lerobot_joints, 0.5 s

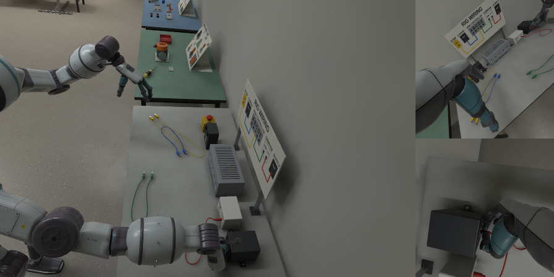R joints 86 4 -42 27 50 -68 110, 1015 -45 836, 27 77 -58, 5 -61 -79, 0, tips 23 45 133, 31 69 137, 9 56 78. L joints 11 56 40 129 65 -95 14, 489 524 1106, 0 0 -100, -100 0 0, 119, tips 21 14 152, 30 -130 154, 6 -130 154. Torso joints 493. Base. Camera 858 -610 1885, 2 76 -65, 99 9 14
{"right_j1.pos": 85.8, "right_j2.pos": 4.1, "right_j3.pos": -41.6, "right_j4.pos": 26.9, "right_j5.pos": 49.7, "right_j6.pos": -67.7, "right_j7.pos": 110.2, "right_grip.pos": 0, "right_thumb_x.pos": 23.2, "right_thumb_y.pos": 44.5, "right_thumb_z.pos": 133.3, "right_index_x.pos": 30.9, "right_index_y.pos": 68.9, "right_index_z.pos": 136.7, "right_middle_x.pos": 8.9, "right_middle_y.pos": 56.2, "right_middle_z.pos": 78.1, "left_j1.pos": 11.3, "left_j2.pos": 55.7, "left_j3.pos": 39.7, "left_j4.pos": 128.9, "left_j5.pos": 64.6, "left_j6.pos": -94.8, "left_j7.pos": 13.9, "left_grip.pos": 100, "left_thumb_x.pos": 21.4, "left_thumb_y.pos": 13.5, "left_thumb_z.pos": 151.9, "left_index_x.pos": 29.9, "left_index_y.pos": -129.6, "left_index_z.pos": 153.6, "left_middle_x.pos": 5.7, "left_middle_y.pos": -130.1, "left_middle_z.pos": 154.5, "t1.pos": 492.8, "forward.pos": 0.0, "left.pos": 0.0, "turn_left.pos": 0.0}

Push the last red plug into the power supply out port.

{"right_j1.pos": 86.1, "right_j2.pos": 3.8, "right_j3.pos": -41.6, "right_j4.pos": 26.3, "right_j5.pos": 49.7, "right_j6.pos": -67.5, "right_j7.pos": 109.8, "right_grip.pos": 5, "right_thumb_x.pos": 23.7, "right_thumb_y.pos": 38.2, "right_thumb_z.pos": 133.4, "right_index_x.pos": 31.3, "right_index_y.pos": 76.5, "right_index_z.pos": 136.3, "right_middle_x.pos": 8.9, "right_middle_y.pos": 55.6, "right_middle_z.pos": 79.5, "left_j1.pos": 11.3, "left_j2.pos": 55.7, "left_j3.pos": 39.6, "left_j4.pos": 128.9, "left_j5.pos": 64.6, "left_j6.pos": -94.8, "left_j7.pos": 13.9, "left_grip.pos": 100, "left_thumb_x.pos": 21.4, "left_thumb_y.pos": 13.5, "left_thumb_z.pos": 151.9, "left_index_x.pos": 29.9, "left_index_y.pos": -129.6, "left_index_z.pos": 153.6, "left_middle_x.pos": 5.7, "left_middle_y.pos": -130.1, "left_middle_z.pos": 154.5, "t1.pos": 492.8, "forward.pos": -0.1, "left.pos": 0.0, "turn_left.pos": 0.0}
